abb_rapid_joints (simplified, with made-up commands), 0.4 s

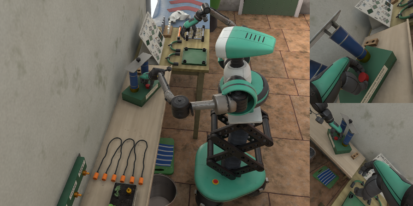R joints 119 110 -70 121 103 -88 2, 353 -432 273, 0 -1 -100, 98 20 0, 42, tips 15 18 125, 24 75 125, 7 76 126, -10 40 66, -21 39 60. L joints 95 16 -87 84 63 -51 27, 589 -109 78, 12 -4 -99, -68 72 -12, 25, tips 18 -27 124, 23 -67 125, 6 -66 126, -10 -41 56, -22 -42 51. Torso joints 196. Base. Camera 289 1436 1316, 12 -74 -66, -99 -15 -2
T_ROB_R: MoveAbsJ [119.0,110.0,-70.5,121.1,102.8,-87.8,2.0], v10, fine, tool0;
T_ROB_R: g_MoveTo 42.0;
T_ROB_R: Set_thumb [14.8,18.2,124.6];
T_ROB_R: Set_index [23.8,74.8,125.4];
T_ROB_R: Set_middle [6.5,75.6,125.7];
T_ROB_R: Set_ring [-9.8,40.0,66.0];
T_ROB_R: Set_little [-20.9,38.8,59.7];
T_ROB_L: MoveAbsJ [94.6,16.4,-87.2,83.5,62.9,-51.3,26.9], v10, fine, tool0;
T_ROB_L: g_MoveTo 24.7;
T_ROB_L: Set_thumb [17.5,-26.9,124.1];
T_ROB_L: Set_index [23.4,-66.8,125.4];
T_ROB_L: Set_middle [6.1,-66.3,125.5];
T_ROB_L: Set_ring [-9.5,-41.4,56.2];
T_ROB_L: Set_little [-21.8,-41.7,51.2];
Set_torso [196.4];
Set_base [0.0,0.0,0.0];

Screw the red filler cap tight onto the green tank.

T_ROB_R: MoveAbsJ [118.9,110.1,-70.5,121.0,102.8,-87.8,1.9], v10, fine, tool0;
T_ROB_R: g_MoveTo 42.4;
T_ROB_R: Set_thumb [15.0,18.1,124.5];
T_ROB_R: Set_index [23.7,74.6,125.4];
T_ROB_R: Set_little [-20.7,38.7,59.7];
T_ROB_L: MoveAbsJ [93.7,16.7,-86.0,81.5,69.3,-49.1,15.6], v20, fine, tool0;
T_ROB_L: g_MoveTo 9.3;
T_ROB_L: Set_thumb [12.5,-50.9,116.1];
T_ROB_L: Set_index [22.4,-53.8,121.4];
T_ROB_L: Set_middle [6.1,-53.4,120.5];
T_ROB_L: Set_ring [-10.5,-43.3,56.3];
T_ROB_L: Set_little [-21.4,-41.3,51.6];
Set_base [0.2,0.0,0.0];
